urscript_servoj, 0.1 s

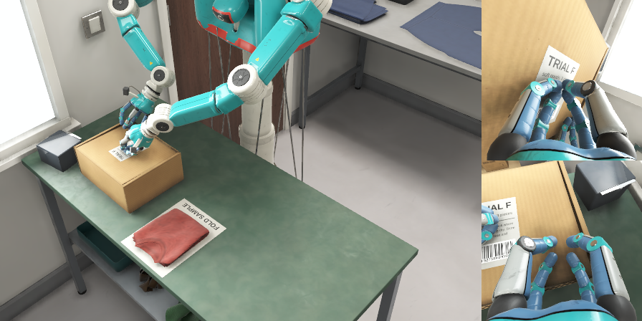R joints 62 26 -104 92 13 -76 -103, 488 -140 134, 72 -15 -68, -61 -60 -52, 23, tips 0 -18 123, 18 0 123, 0 18 124, -18 0 124. L joints 55 12 -75 51 -105 21 29, 558 -39 132, 39 -61 -69, 86 -3 51, 4, tips 0 9 123, 7 0 123, 0 -8 123, -9 0 123. Torso joints 657. Base. Camera 1192 1290 1257, -50 -58 -64, -74 67 -3
servoj([1.0894, 0.4544, -1.8162, 1.6005, 0.2320, -1.3279, -1.7934]) # right
rq_move(209) # right
set_thumb([0.000, -0.018, 0.123]) # right
set_index([0.018, 0.000, 0.123]) # right
set_middle([0.000, 0.018, 0.124]) # right
set_ring([-0.018, 0.000, 0.124]) # right
servoj([0.9528, 0.2114, -1.3031, 0.8865, -1.8262, 0.3688, 0.4994]) # left
rq_move(247) # left
set_thumb([0.000, 0.009, 0.123]) # left
set_index([0.007, 0.000, 0.123]) # left
set_middle([0.000, -0.008, 0.123]) # left
set_ring([-0.009, 0.000, 0.123]) # left
set_torso([0.657])
set_base([0.000, 0.000, 0.0000])

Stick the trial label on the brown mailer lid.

servoj([1.0845, 0.4500, -1.8190, 1.5870, 0.2326, -1.3168, -1.7943]) # right
rq_move(196) # right
set_thumb([0.000, -0.017, 0.123]) # right
set_index([0.017, 0.000, 0.123]) # right
set_middle([0.000, 0.024, 0.126]) # right
set_ring([-0.029, 0.000, 0.127]) # right
servoj([0.9661, 0.1562, -1.2658, 0.7574, -1.7053, 0.3814, 0.3448]) # left
rq_move(246) # left
set_thumb([0.000, 0.010, 0.123]) # left
set_index([0.013, 0.000, 0.126]) # left
set_middle([0.000, -0.009, 0.123]) # left
